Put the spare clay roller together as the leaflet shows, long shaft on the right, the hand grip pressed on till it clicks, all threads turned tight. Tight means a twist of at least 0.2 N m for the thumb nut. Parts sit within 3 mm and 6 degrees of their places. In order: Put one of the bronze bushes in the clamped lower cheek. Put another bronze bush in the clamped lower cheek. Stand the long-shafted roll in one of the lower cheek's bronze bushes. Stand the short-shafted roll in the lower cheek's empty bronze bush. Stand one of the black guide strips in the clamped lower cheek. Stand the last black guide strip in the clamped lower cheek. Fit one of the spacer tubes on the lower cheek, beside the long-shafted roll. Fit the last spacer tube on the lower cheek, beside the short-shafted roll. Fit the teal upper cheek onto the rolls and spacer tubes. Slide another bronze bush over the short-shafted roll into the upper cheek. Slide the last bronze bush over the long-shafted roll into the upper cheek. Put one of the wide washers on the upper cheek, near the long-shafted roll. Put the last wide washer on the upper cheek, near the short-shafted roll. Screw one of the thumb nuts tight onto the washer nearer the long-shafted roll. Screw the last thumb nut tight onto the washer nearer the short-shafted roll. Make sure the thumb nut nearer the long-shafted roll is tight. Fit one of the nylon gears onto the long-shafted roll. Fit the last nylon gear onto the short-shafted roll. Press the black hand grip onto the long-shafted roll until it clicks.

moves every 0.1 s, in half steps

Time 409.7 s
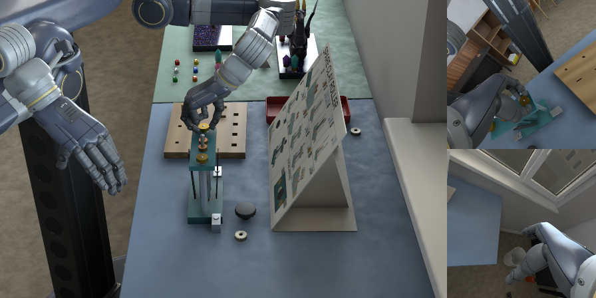C534 R441678495500600500590500456096t515488623i521606624m504606625r487607622l472604602e367683520 L482730610499600500600501491020t521470624i526434626m506437625r490457556l478458551e527691677

Lt499503500i500497500m500497500
Lt499503500i500497500m500497500
Lm500497500
hold
Lt498501500i499500500r500501502l500501502
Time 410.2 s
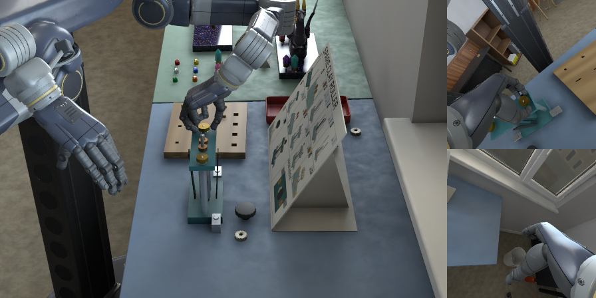C534 R441678495500600500590500456096t515488623i521606624m504606625r487607622l472604602e367683520 L483730610500600500600500491027t520473624i526431626m506432625r490457556l478458551e527691677

Lt497501501r500503504l500501503
Lt496501501i498501500r500502506l501502505
Lr500501503l501501503
L499498503t498500500r500500502
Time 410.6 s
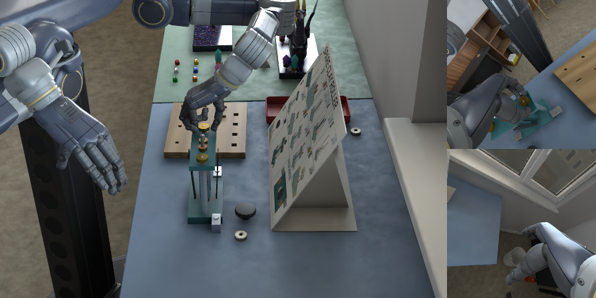C534 R441678495500600500590500456096t515488623i521606624m504606625r487607622l472604602e367683520 L482730610500600500600500491027t516474625i524432626m506432625r490460562l478460556e527691677

L499488506r500500502l500500502
L500476507
L501458502500492500500r500500502
L501444494502482499500t499501500i500499500m501498501r500500502l500500501e502468499
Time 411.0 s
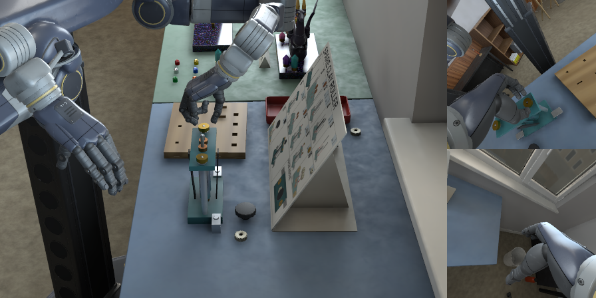C534 R441678495500600500590500456096t515488623i521606624m504606625r487607622l472604602e367683520 L483723610500600500600500496027t516474624i524432626m506432625r490460564l478460558e527689677

L502442480500474500500r500500502e501460494
L502448461500468500500r500500502l501500501
L504460449500464500500t500501500
L502476442500464500500l500501501
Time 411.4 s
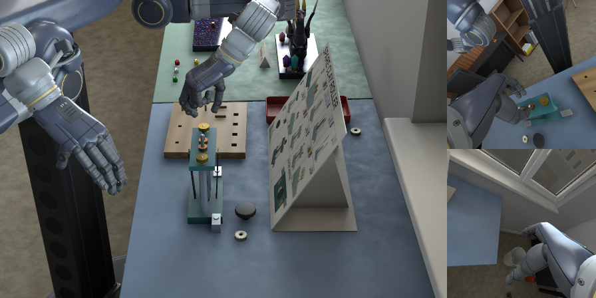C534 R441678495500600500590500456096t515488623i521606624m504606625r487607622l472604602e367683520 L483713600500600501598500520030t515475624i524431626m507430626r490460566l479460559e527682674

L501490441499464498500l500501501
L500498439499464498500e497484476
L497508441498464501500e497490480
L496522444498464501500e497498480
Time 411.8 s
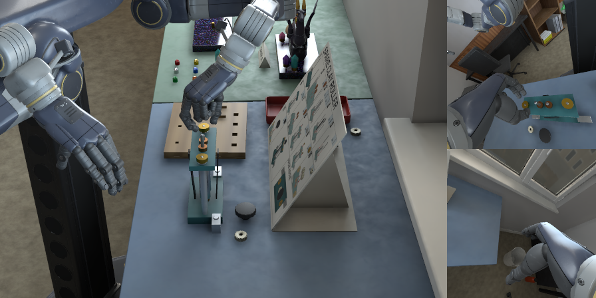C534 R441678495500600500590500456096t515488623i521606624m504606625r487607622l472604602e367683520 L483714586499600501589500546030t515476624i524431626m507430626r490460566l479461560e526679669

L494540452499466498500e499508487
L493556466499468498500e501516497
L495554484498476501500e501520502
L498540497498488501500e501516506
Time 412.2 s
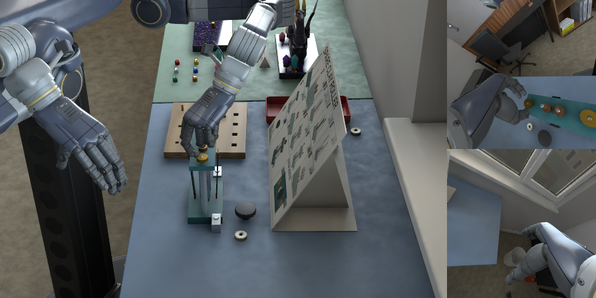C534 R441678495500600500590500456096t515488623i521606624m504606625r487607622l472604602e367683520 L482725580499600501577500564030t515476624i524431626m507430626r490460566l479461560e526681667

L499522503
L498506504499500498500
L499500503
hold
hold
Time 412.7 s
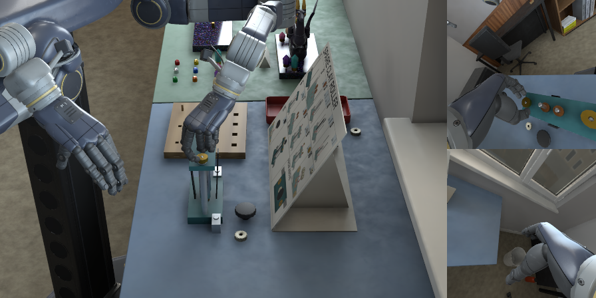C534 R441678495500600500590500456096t515488623i521606624m504606625r487607622l472604602e367683520 L482727579500600500577500564030t515476624i524431626m507430626r490460566l479461560e526682667

L499504503500504500500t500498500i500502500m500502500
L499508503500510500500t500496499i500503499m500503499r500500499
L498510504498512501500t500499500i500501500m500501500r500500499
L499510503498512501500m500501500r499500500
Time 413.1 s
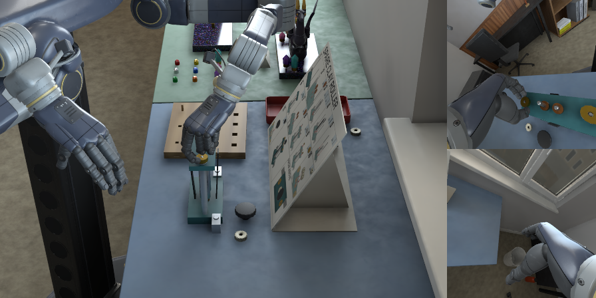C534 R441678495500600500590500456096t515488623i521606624m504606625r487607622l472604602e367683520 L482728580500600500580500559025t515473624i524433625m507432625r490460566l479461560e526684667

L499506503r500500501
hold
hold
hold
L499500503t500495500i500506500m500505500
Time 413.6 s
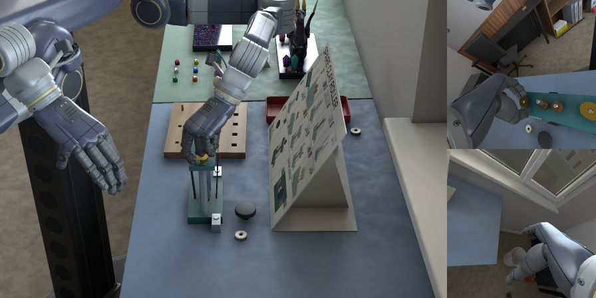C534 R441678495500600500590500456096t515488623i521606624m504606625r487607622l472604602e367683520 L482729580500600500582501557026t515474624i524433626m507433625r490460567l478461560e526685666

hold
Lt500495500i500506500m500503500
L499500503500504500500t500494498i499505498m499504498r500500499
L500500504500524500500t502479493i498512496m499511495r500500497l500500498
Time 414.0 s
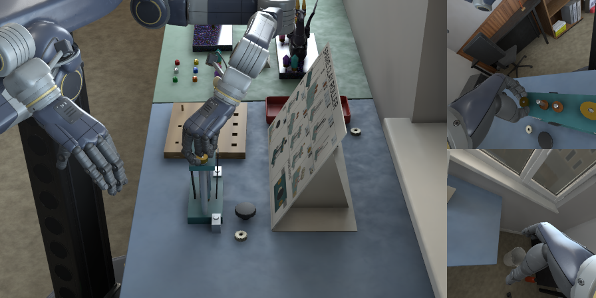C534 R441678495500600500590500456096t515488623i521606624m504606625r487607622l472604602e367683520 L482729580499600500584501554020t515471624i524436626m506436625r490460566l478461560e526685666

L501500502500546500500t504465485i497518493m499517492l501500497e491508459
L499500503500556500500t505463482i497521492m499520491r500500497
L499498503499558498500i496522491m499519491r500500497l501499497
L498498504499558498500t501464482r500500497e482500443
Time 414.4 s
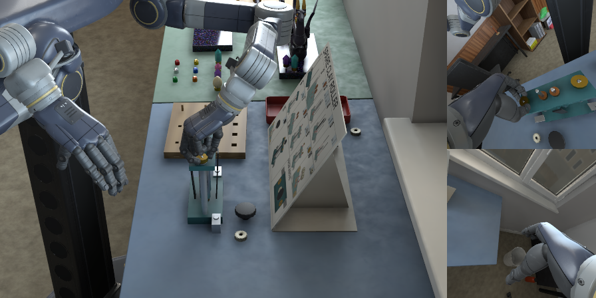C534 R441678495500600500590500456096t515488623i521606624m504606625r487607622l472604602e367683520 L482730579500600500599500515015t520468624i524436626m504439624r490460562l479460556e523687656

L498498504500558500500r500500497l500500498
L499498506500558500500t497465483i498523491m501515493r500500497l500500498e477488444
L499498506500554500500
L500498507502534499500t492465483r500499497l500499498
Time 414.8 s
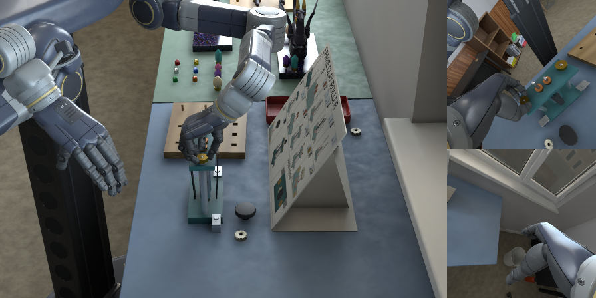C534 R441678495500600500590500456096t515488623i521606624m504606625r487607622l472604602e367683520 L482730579499600500597501476012t525466623i527437625m504441624r490460559l479460553e519686644

hold
L500498507499502498500t490467483m501514492l500499498
Lt489466483r499499499
hold
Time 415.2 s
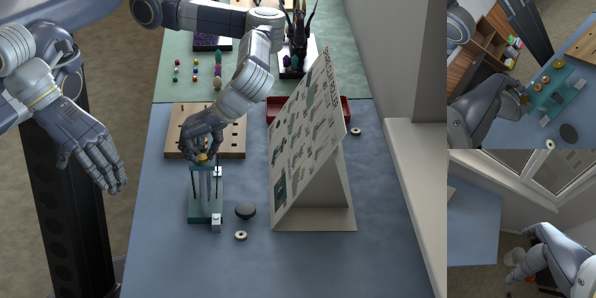C534 R441678495500600500590500456096t515488623i521606624m504606625r487607622l472604602e367683520 L482730579499600500596501474012t523466623i527438625m503441624r490459557l478459551e518686643

Lt489467483m502515492r500498499l500499499
L499498503500500500500
Lt488467483
hold
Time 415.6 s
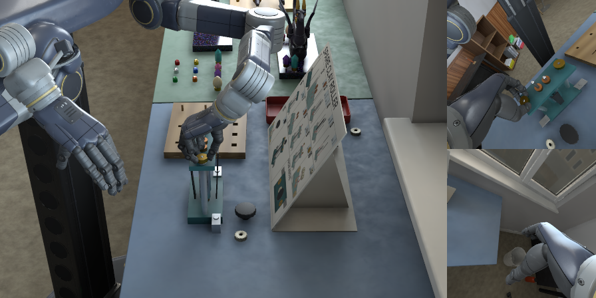C534 R441678495500600500590500456096t515488623i521606624m504606625r487607622l472604602e367683520 L482730579499600500597501474013t522466623i528438625m505439625r490457556l478458550e518686643

hold
L499498503500500500500t487466482m500516492
hold
hold
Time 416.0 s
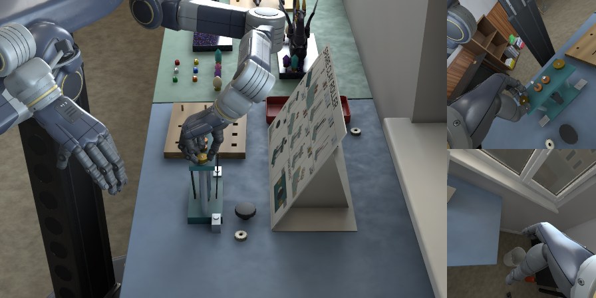C534 R441678495500600500590500456096t515488623i521606624m504606625r487607622l472604602e367683520 L483730579499600500597501475013t520466623i528438625m504438625r490457556l478458550e518686643

hold
Lt491468484m501518491
Lt494484494i496510497m501509496
Lt500501500i500499500m499500500
Lt500501500i500499500m500498500
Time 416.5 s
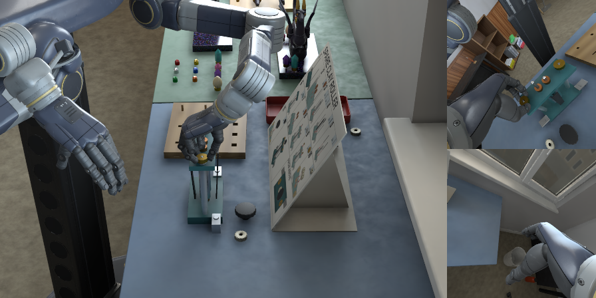C534 R441678495500600500590500456096t515488623i521606624m504606625r487607622l472604602e367683520 L482729579499600500597501475015t521468624i528437626m504438625r490457556l478458550e518686643

Lt499502500i500498500m500497500
Lt498503500i500497500m500496500
Lt497506500i499495499m500494500r500501502l500501502
Lt495506500i497496499m501495500r500501504l500501503
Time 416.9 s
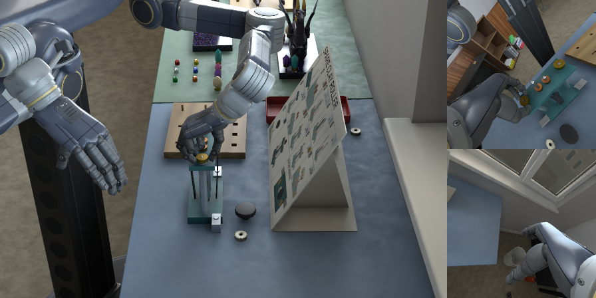C534 R441678495500600500590500456096t515488623i521606624m504606625r487607622l472604602e367683520 L482729579499600500597501474024t520472624i528433625m504433625r490458556l478458551e518686643

Lt496503500i497498500m502498500r500503505l501502506
Li498500500r500501506l501501503
Lt498500500i499501500l500500502
Li499501500r500499503l500500502
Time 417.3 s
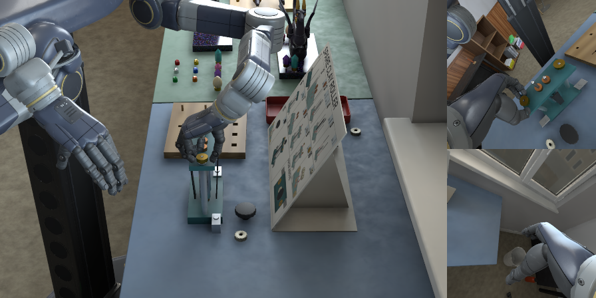C534 R441678495500600500590500456096t515488623i521606624m504606625r487607622l472604602e367683520 L482729579499600500597501474029t516475624i525431625m506431625r490459563l478460556e518686643

Lr500500502
Lt500501500r500501502l501501503
L499500506500480500500t500499500m500501500
L498500508501446497500t500493499i499503499m500504499r500500499l501500500
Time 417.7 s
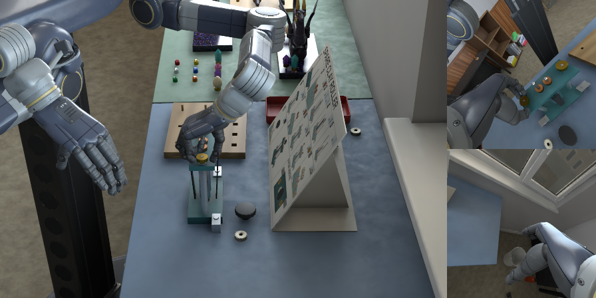C534 R441678495500600500590500456096t515488623i521606624m504606625r487607622l472604602e367683520 L482730579500600500599500486028t515475624i524432625m506432625r491460566l479461559e519686644

L500498507499424498500t500498500i500501500m500501500r499500500l500500501e532502574
L499498506498420501500t501493499i499504499m500503499r500499498l500500499
L498498504499440503500t500503501i500499501m500498501r500500501l500500501
L498498501501474502500
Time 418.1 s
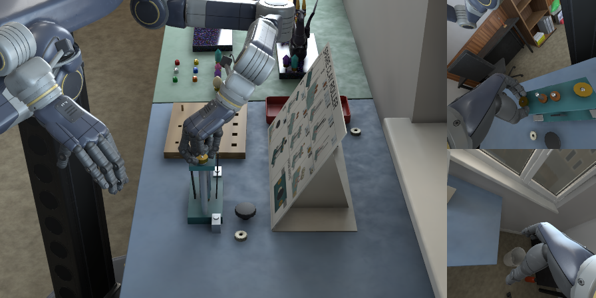C534 R441678495500600500590500456096t515488623i521606624m504606625r487607622l472604602e367683520 L482729580499600500594501534024t515472624i523433625m506433625r490460565l479461559e524687659

L498498501500494500500t500504501
hold
Lt500499500i500502500m500501500
L500500504t500494500i500506500m500505500
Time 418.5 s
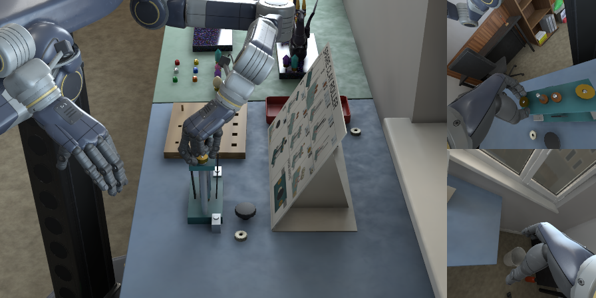C534 R441678495500600500590500456096t515488623i521606624m504606625r487607622l472604602e367683520 L482729579499600500594501535026t515474624i523433626m506433625r490460566l479461560e524687660

L501500502i500506500
Lt500495500i500502500m500505500
Lt500492498i499506498m500504498
L501500502500512500500t502477491i498514495m500511495r500500497l500500498
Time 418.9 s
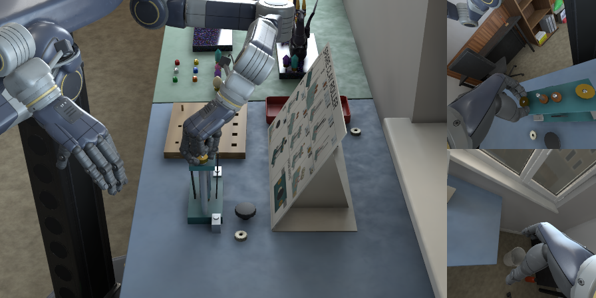C534 R441678495500600500590500456096t515488623i521606624m504606625r487607622l472604602e367683520 L482729579499600500594501534019t515470625i524436626m506436626r490460566l479461559e524687660

L501500502500528500500t504466485i497519493m499516492e492498472
L501500502499538498500t503471488i497517494m499514494r500500497l501500497
L498498501499540498500t502475490m500513494r500500497
L498498501500540500500t501471488i498519493m501513494r500500497l501499498
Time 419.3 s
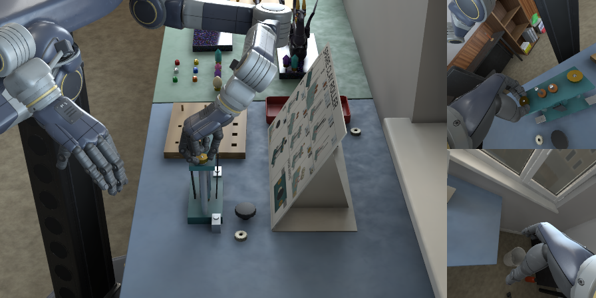C534 R441678495500600500590500456096t515488623i521606624m504606625r487607622l472604602e367683520 L482730579500600500600500506017t518468624i523436626m506438625r490460562l479461556e522687653

L499498503500542500500t501468485i498521492m500514493r500500497l500500498e484490458
L500498504500532500500t500464482i497522491m499515492r500500497l500500498
Lt498465482l500500498
Lt496466483i495523491m501514493r500499498l500499498
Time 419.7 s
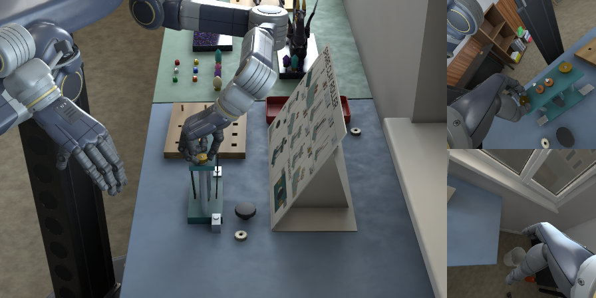C534 R441678495500600500590500456096t515488623i521606624m504606625r487607622l472604602e367683520 L483730579499600500599501489015t521467623i524435626m504439624r491460559l479460553e520686647

Ll500499498
hold
Lt495466483r499499499l500499499
Lt497467484m500514494
Lt497483494i500511497m500507497
Lt500501500i500499500m500500499r501501501l500501500
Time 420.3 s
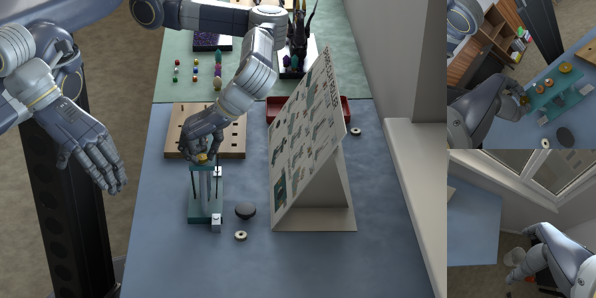C534 R441678495500600500590500456096t515488623i521606624m504606625r487607622l472604602e367683520 L482730579499600500599501489016t521468624i523435626m505438625r490458557l478458552e520686647

Lt500502500i499498500m500499500
Lt500503500i499498500m500498500
Lt499503500i499497500m500497500
Lt500503500i500497500m500497500
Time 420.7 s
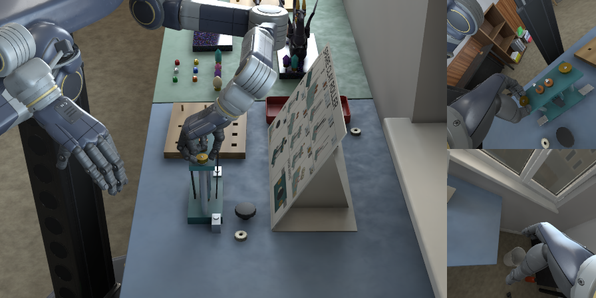C534 R441678495500600500590500456096t515488623i521606624m504606625r487607622l472604602e367683520 L483729579499600500599501489024t521471624i522431626m505434625r491460558l478460552e520686647

Lm500497500
Li500500499
Lt500501500i500501500
Lt498502500i501501500m501501500r500500502l500500502
Lt496502500i501501500m501500500l501501503
Lt495502500r499499504l500501503
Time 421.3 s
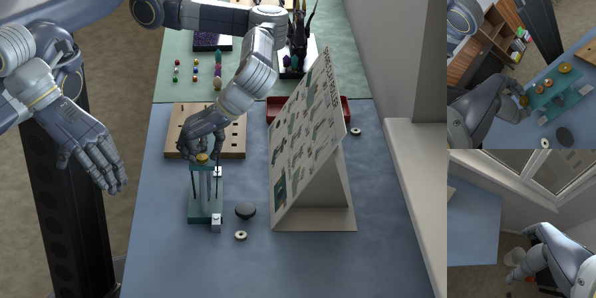C534 R441678495500600500590500456096t515488623i521606624m504606625r487607622l472604602e367683520 L483730579499600500599501489027t519474624i522431626m506433625r491460559l478460554e520686647

Li501501500r499500504l501502503
L499492503r499500504l501501503
L499482503t499500501r500501503
L504474500499498498500r500500502l500500502
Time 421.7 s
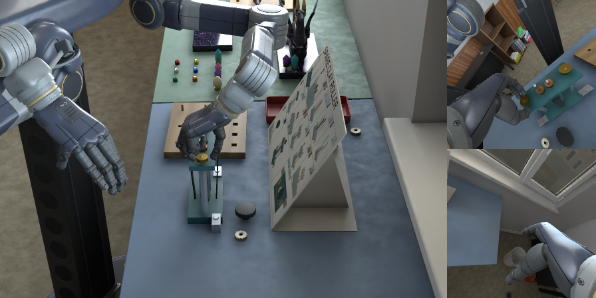C534 R441678495500600500590500456096t515488623i521606624m504606625r487607622l472604602e367683520 L483728579499600500599501489028t516475624i523432626m506432625r490460564l479462557e520686647

L514472496499494498500t499501500i500499499m500498500r500500502
L531472486500486500500t499502500i500498500m500497501l500500501
L550472471500476500500l500499501
L559484459500470500500m500499500e491486482
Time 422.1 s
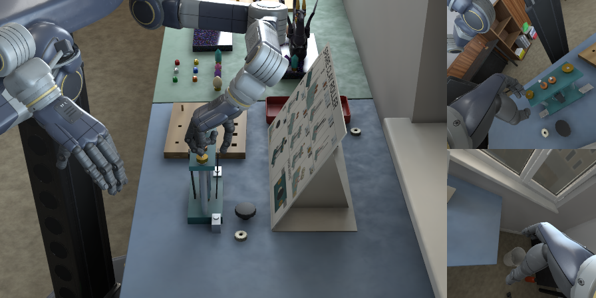C534 R441678495500600500590500456096t515488623i521606624m504606625r487607622l472604602e367683520 L490722575500600500600500499032t515476624i523430626m506430626r490460566l479461559e519683646

L556506454500468500500e490494483
L543528459500466500500e494510487
L532546471499466498500e501520502
L522558479499466498500e505526511
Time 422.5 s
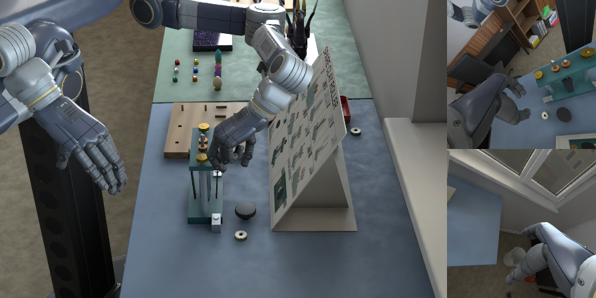C534 R441678495500600500590500456096t515488623i521606624m504606625r487607622l472604602e367683520 L500727566499600500597500525032t515477625i523430626m506430625r490460566l479461559e518684644

L516564488499466498500e508532521
L509566492497466499500e510536524
L504570495498466501500e509538530
L503572498500466500500
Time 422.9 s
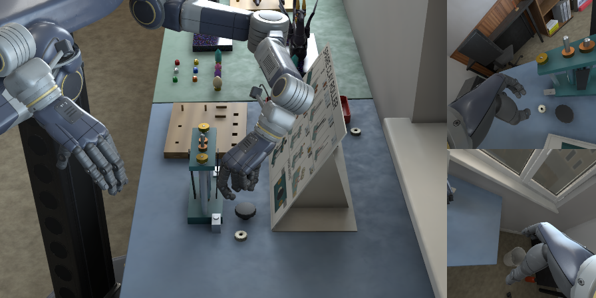C534 R441678495500600500590500456096t515488623i521606624m504606625r487607622l472604602e367683520 L502742563499600500587501549032t515477625i523430626m506430625r490460566l479461559e520691649

L503576501499466498500
L500576500499468498500
L499574503500472500500e500534519
L499558503498482501500e498526513
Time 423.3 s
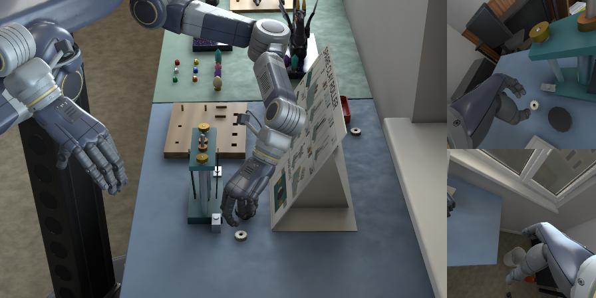C534 R441678495500600500590500456096t515488623i521606624m504606625r487607622l472604602e367683520 L503759563500600501573500569032t515477625i523430626m506430625r490460566l479461559e521700654

L499538503497492499500
L499520503
hold
L499500503500500500500
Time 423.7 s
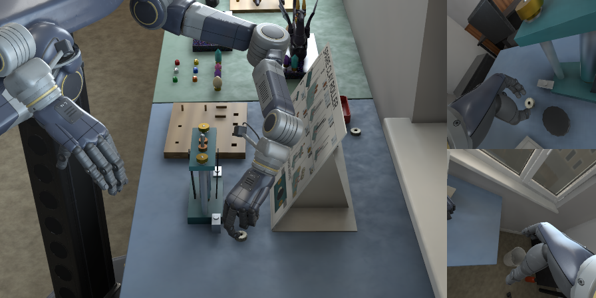C534 R441678495500600500590500456096t515488623i521606624m504606625r487607622l472604602e367683520 L503765563500600500570500571032t515477625i523430626m506430625r490460566l479461559e520703655

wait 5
L498496501
hold
hold
hold
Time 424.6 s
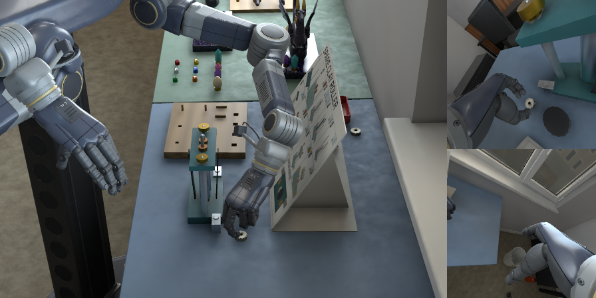C534 R441678495500600500590500456096t515488623i521606624m504606625r487607622l472604602e367683520 L503765562500600500570500571032t515477625i523430626m506430625r490460566l479461559e520703655

L498506504
L498514504
L499520506
L498520504t500495500i500506500m500504500
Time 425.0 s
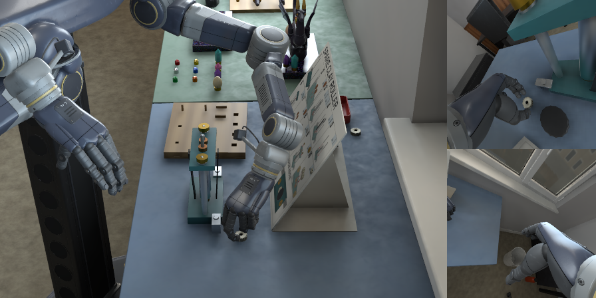C534 R441678495500600500590500456096t515488623i521606624m504606625r487607622l472604602e367683520 L503768563500600500570500571032t515477625i523430626m506430625r490460566l479461559e520704655

L498518504t500494500
L499514503i500507499m500505500
Lt500495500i500507499m500505500
Lt500501500i500501500m500505500
